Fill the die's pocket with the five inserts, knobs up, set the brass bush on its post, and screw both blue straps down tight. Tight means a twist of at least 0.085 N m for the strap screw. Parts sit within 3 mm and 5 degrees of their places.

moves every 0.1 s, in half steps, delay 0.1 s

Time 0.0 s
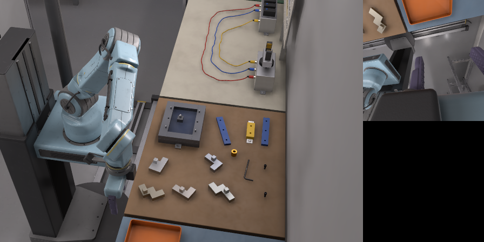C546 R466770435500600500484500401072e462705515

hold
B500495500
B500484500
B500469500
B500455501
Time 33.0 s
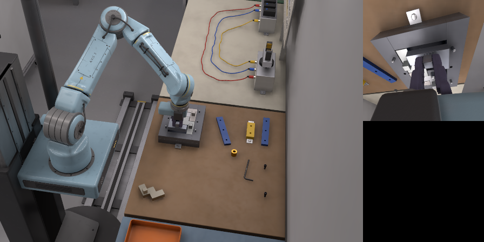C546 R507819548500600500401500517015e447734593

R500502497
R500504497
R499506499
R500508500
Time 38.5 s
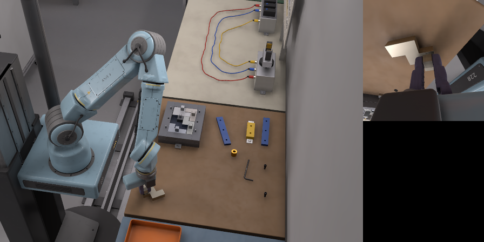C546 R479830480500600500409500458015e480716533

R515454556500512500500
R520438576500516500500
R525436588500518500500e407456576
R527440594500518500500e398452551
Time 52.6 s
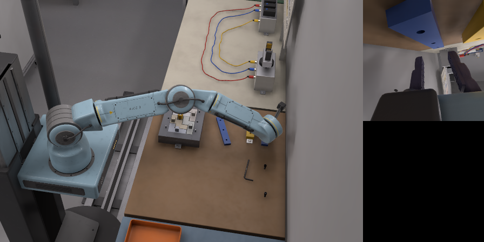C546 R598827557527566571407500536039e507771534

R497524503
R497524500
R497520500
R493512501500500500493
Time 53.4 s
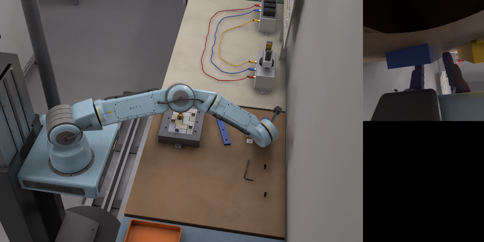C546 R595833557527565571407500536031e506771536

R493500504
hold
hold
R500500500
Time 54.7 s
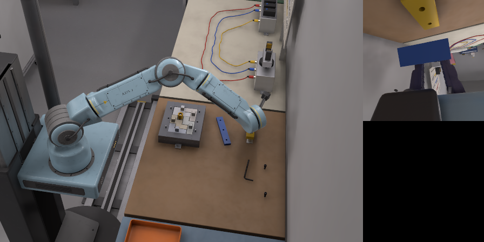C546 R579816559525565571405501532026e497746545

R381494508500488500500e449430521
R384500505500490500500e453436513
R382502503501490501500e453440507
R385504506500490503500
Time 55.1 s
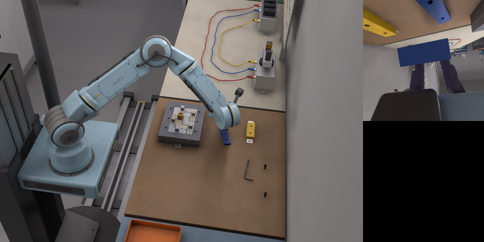C546 R554814560519566573403501525026e485730549

R392508505499490501500
R415508504500492500500
R440508502501494501500
R467508502
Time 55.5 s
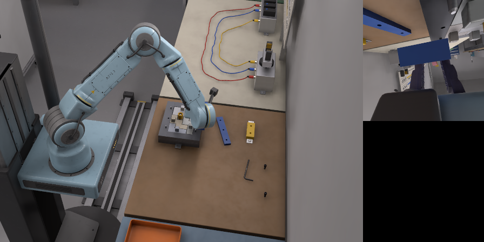C546 R531815561514565574402501518026e476719549

R489504499
R499502499500498500500
hold
hold
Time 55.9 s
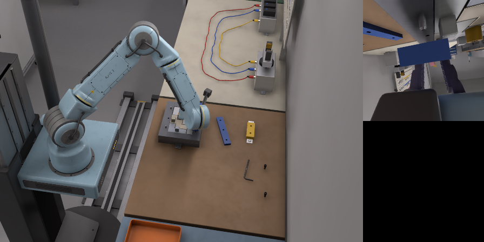C546 R528816561513566574401500517026e476719549

hold
R500502500
R500506503500502503500
R501508501
R500508500
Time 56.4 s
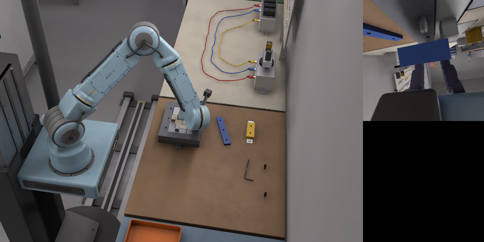C546 R528817561513566574402499517026e477720550

R499508499
R497510500
R499510501
R500508500
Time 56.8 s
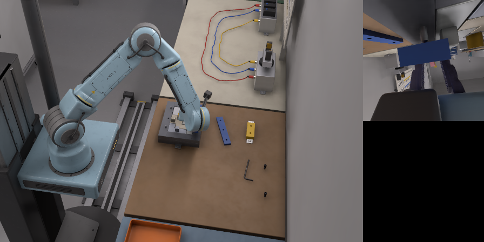C546 R528820561513566574402499518026e478722550

R499508499
R499510499
R500510500
R500508500
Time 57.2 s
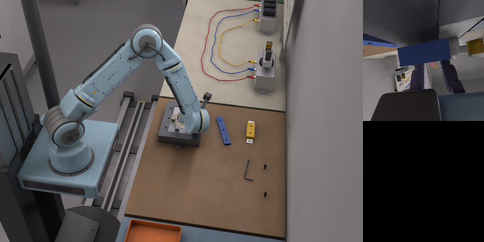C546 R528822561513566574402499518026e479723550

hold
hold
hold
R500500500501500499514
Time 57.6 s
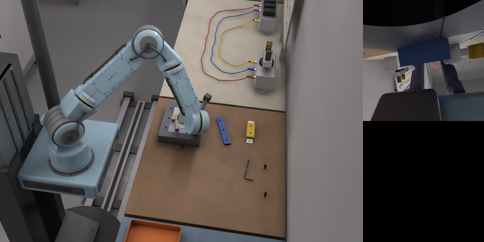C546 R528823561513566574402499518026e480724550

R501500499501500499506
hold
hold
hold
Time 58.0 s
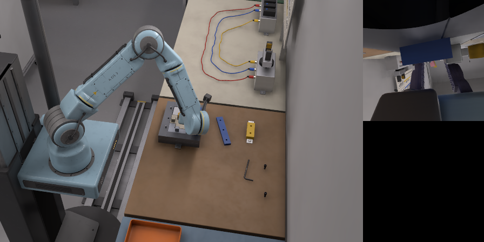C546 R528823561513565575402500518032e480724550

hold
R500498497
R502496496
R502492490
R501486483
R501482486497500500500
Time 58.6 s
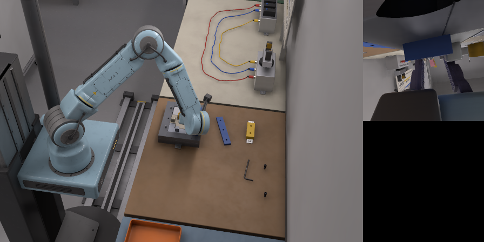C546 R529822560513565575402500518032e480723548

R505478493494498500500
R513480502487494504500
R524482503476490506500e483498532
R534488505467488502504
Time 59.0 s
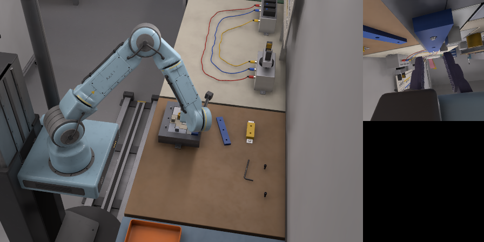C546 R531817558510571570401499515032e477720551

R541496507462486502500
R544502504459486502500
R545506505459484502500
R542510505460484501500
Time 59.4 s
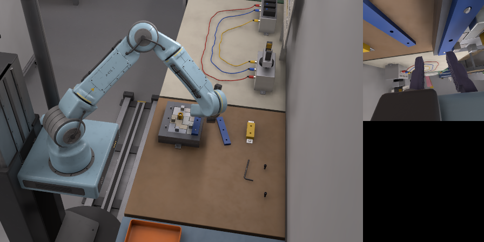C546 R538816559503586551400500505036e475724558

R544516504459486499500
R544528504458486498500
R544542504459484496500
R540548502466486495500e514574546
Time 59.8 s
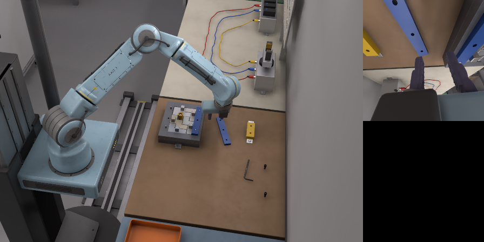C546 R548820560498598522400500494036e477734568

R532548503472490496500e512568538
R521536503480494496500
R510522499
R501508499
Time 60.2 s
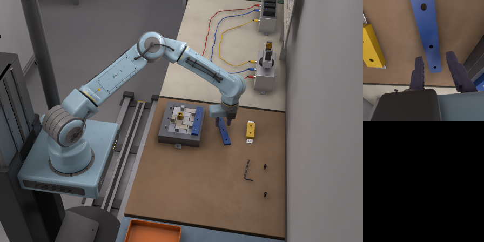C546 R555829560500600501401500485036e480747575

hold
hold
R499506501500498500500
R499514501
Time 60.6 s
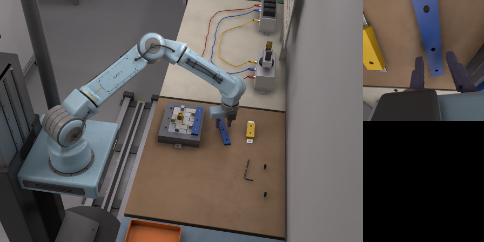C546 R555831560500600500401500485036e480748575

R499518501
R497516500500500500496
R494512500
R494506500500500500464
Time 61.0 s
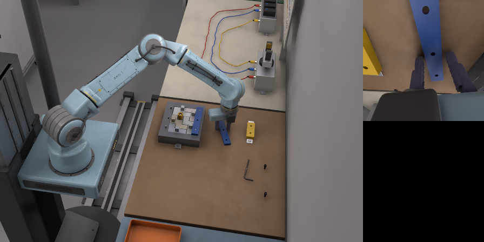C546 R554834560500600500401500484032e481750576

hold
R499500499
hold
hold
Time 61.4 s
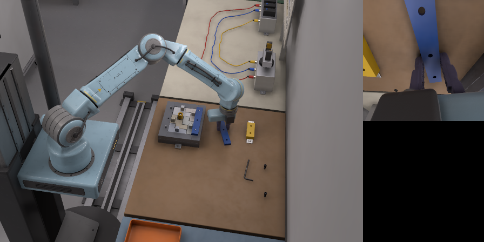C546 R554834560500600500401500484026e480750576

R500494500
R496484501
R479458503500504500500
R457436506500508500500
R432422508500512500500
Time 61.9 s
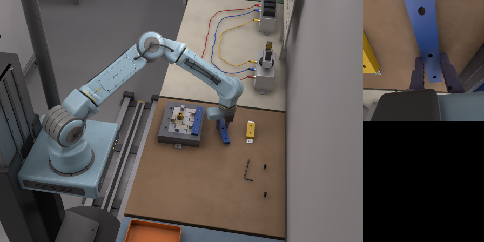C546 R552831561500600500401500485026e478746577

R412420509499514501500e415424525
R400436511499518501500e409434528
R396458513500518503500e409444525
R396480513501518501500e414456524
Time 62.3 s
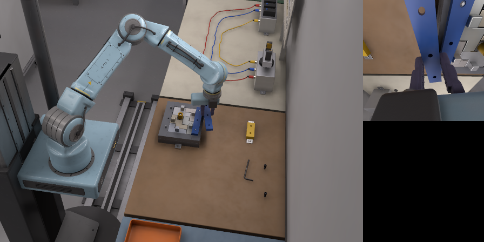C546 R531814563500600500400500498026e457728583

R397494511500518500500
R399506513499518501500
R405514510499516501500
R423518507499512501500
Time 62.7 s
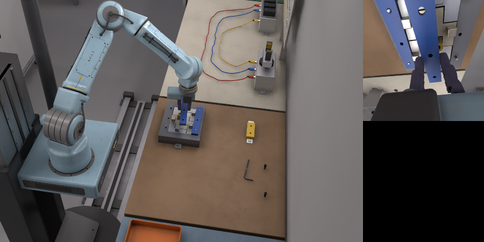C546 R510814566500600500401500511026e439722587

R444518507500510503500
R471514504
R490508501500502500500
hold
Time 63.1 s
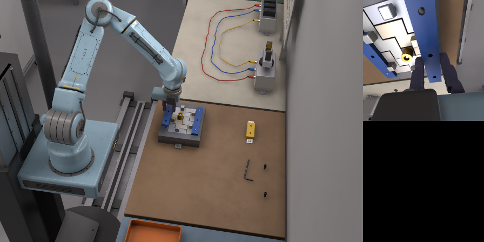C546 R500817567500600500401500517026e435722589

hold
hold
R499500501
R500504503
R501508501
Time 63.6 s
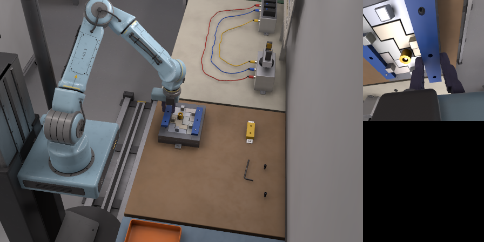C546 R499818567500600500401500517026e434722589

R501508501
R500508500500498500500
R500508500
R501510499
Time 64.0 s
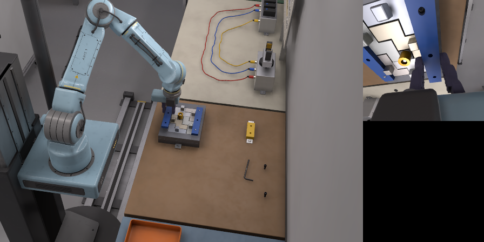C546 R500820567500600500401500516026e435723590

R500508500
R500508500
R500508500
R500508500
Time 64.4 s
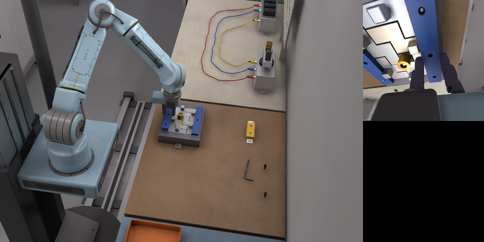C546 R500823567500600500401500516026e437725591

R500508500
R500506500
hold
hold
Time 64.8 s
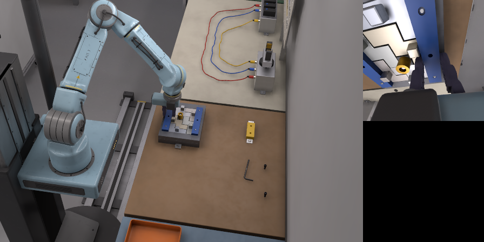C546 R500824567500600500401500516026e437725591

hold
R500500500500500500514
R500500500500500500506
hold
hold
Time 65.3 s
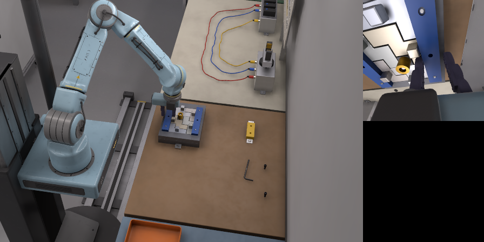C546 R500824567500600500401500516032e437725591

R500498500
R503494500
R504488499
R503484497
R509476489500496500500e500490492
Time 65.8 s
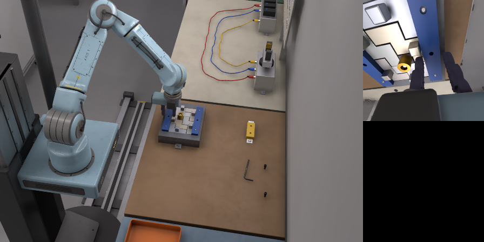C546 R500823567500600500401500516032e437725591

R524464476500488500500
R544466456500478500488
R562482434500468500500
R577494421499460501500
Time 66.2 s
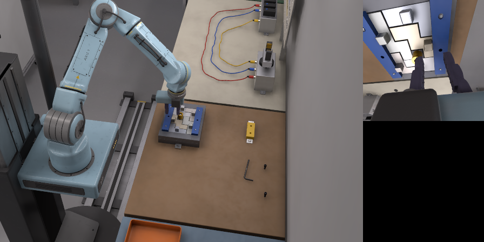C546 R507816560500600500400500504027e445720583

R583498415500456500500
R580498415500456500500
R581500414499458499500e582510435
R581500414499458499500e577516436
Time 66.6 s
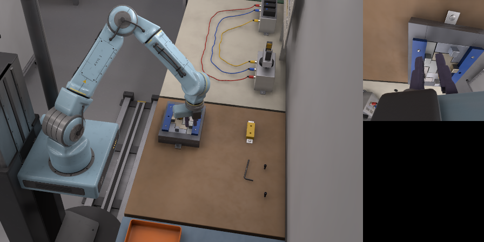C546 R522815544499600500403499476020e460720572

R581500414500458500500e575518431
R581498414500458500500e572520425
R581500417501458499500e567524424
R581500417501456499500
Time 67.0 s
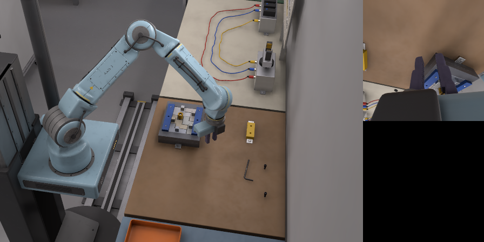C546 R542815523499600500418499443020e480725552

R581500414499456499500
R581500414499458499500
R581500414500458500500
R581504417500458500500
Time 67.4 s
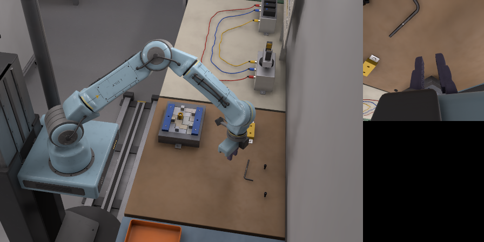C546 R558815507500600500438499422020e490731539

R577512421500460497500
R572520428500462497500
R562530437500468500500
R553538448500474500500
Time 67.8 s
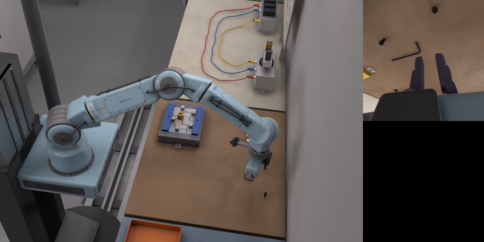C546 R574818489500600500464500407020e501745519

R537540464501482499500
R521538481501490499500
R509526495499496499500
R503514500
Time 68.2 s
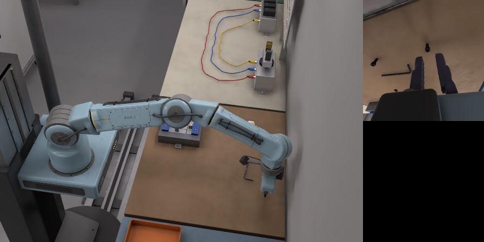C546 R582826480499600500478500402020e506761507

R501506501
hold
hold
hold
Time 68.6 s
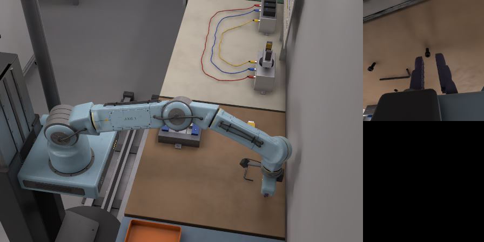C546 R583827480500600500478500402020e506762507

R500506503
R500514503
R499516501
R499512499500500500495
R500506497
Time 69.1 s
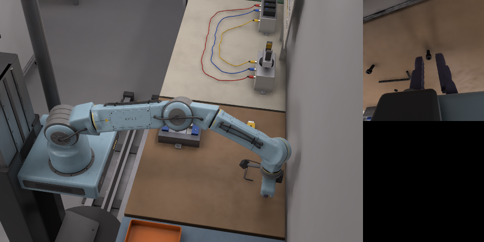C546 R582830480500600500478500402020e507763507

R500504494500500500481
hold
hold
hold
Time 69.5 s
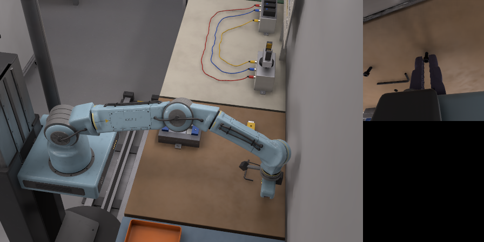C546 R582831480500600500478500402009e507763507

R499500501500498500500
R496494504500494500500
R489484512500488500500
R478460530500470500500e484440536
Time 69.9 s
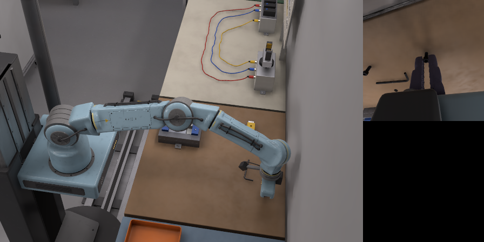C546 R582830480500600500481500402008e507762507

R465440548500450500500e475412550
R456432561500438500500
R448440568500432500500
R448460571499430501500
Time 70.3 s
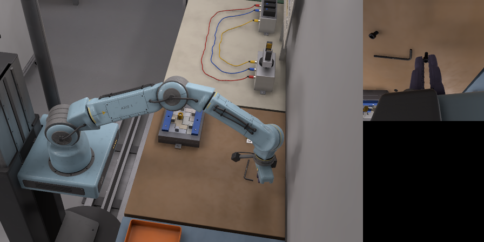C546 R575819489501600500514500401008e501745516

R448480571499428501500
R448494571500428503500
R448498571501430501500
R448500571500428500500
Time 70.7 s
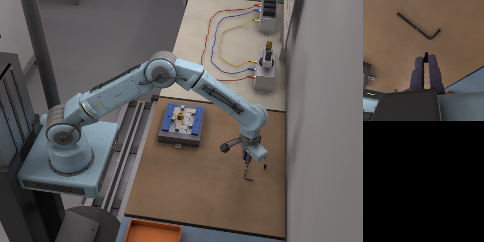C546 R564814505500600500562500422008e492729523

R449500569500428500500e463460522
R449500569500430500500
R448500568500430500500
R448500568500430500500
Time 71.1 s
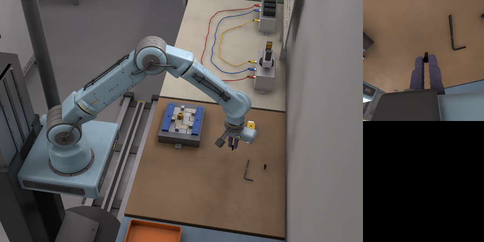C546 R553814520500600500594500466008e483719528

R449500569501430501500
R448500571500430500500
R449500569500430500500
R448500571499428501500
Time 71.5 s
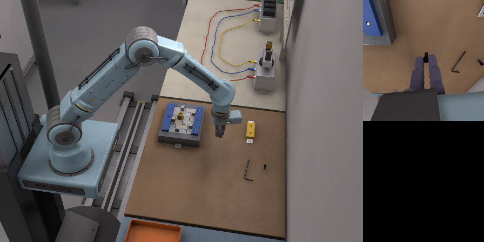C546 R542814535500600500598500518008e476713530

R450500567499430501500
R448504568501430501500e479486516
R451506565501434501500
R462510553500448500500
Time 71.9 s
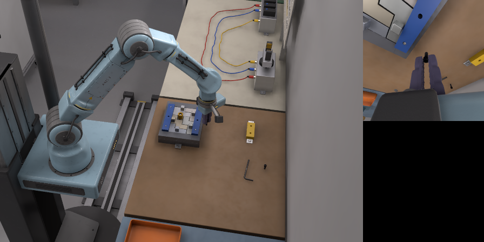C546 R530814550500600500574500567008e471709532

R474510537500464500500
R486508520500480500500
R495504507
hold
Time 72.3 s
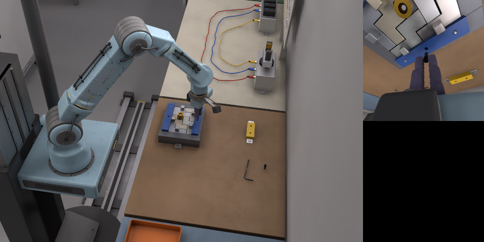C546 R524816559500600500552500586008e470708535

hold
R500502500
R499506501501500501500
R499508501
R500510500
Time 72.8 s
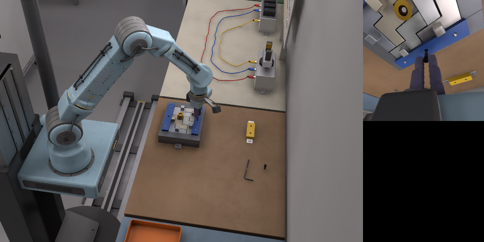C546 R524817559500600500552500586008e470709535

R500510500
R500510500
R500510500
R500510500
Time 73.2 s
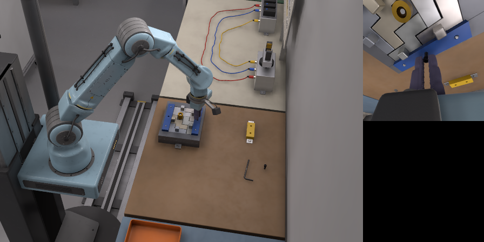C546 R524819559499600500552500586008e472710535

R500510500
R500508500
R500506500
hold
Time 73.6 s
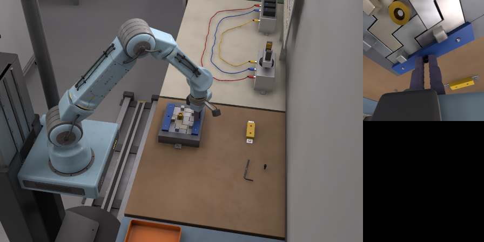C546 R524821559499600500552500586008e473711535

hold
R497502500500550500500
R496502501500598500500
R497502503499616501500e482500549
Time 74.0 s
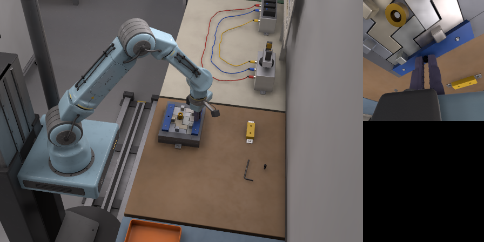C546 R524821560500600501564499577008e472710537

R497504503499620501500
R497504503499622501500
R499504501499620501500
R499504501499620501500
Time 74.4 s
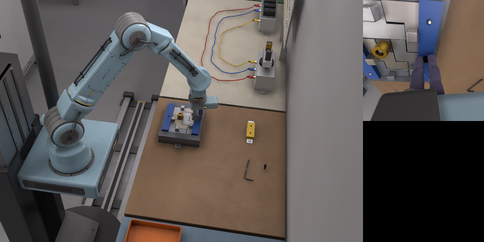C546 R524821560500600501600500501008e469711546

R500504503499620501500e484514554
R501504501499622501500
R500504500499620501500
R500504500500620503500e486522553
